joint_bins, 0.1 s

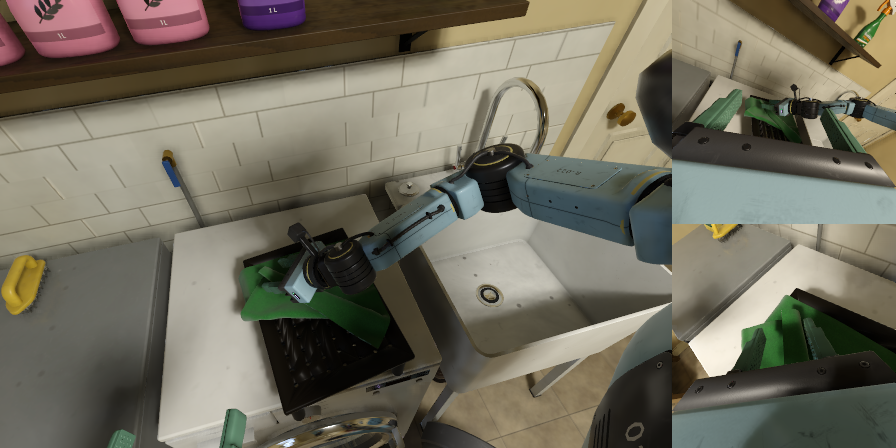R joints 58 36 -86 97 8 -56 -102, 582 -146 1011, 80 9 -59, 11 -99 1, 54. L joints 12 17 10 132 -103 74 -11, 419 151 1257, 54 -83 -13, -79 -55 28, 110. Torso joints 454. Camera 246 125 1611, 37 -56 -74, -86 -51 -5

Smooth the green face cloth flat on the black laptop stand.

128 128 128 127 128 129 128 126 128 128 128 128 128 128 128 255 128
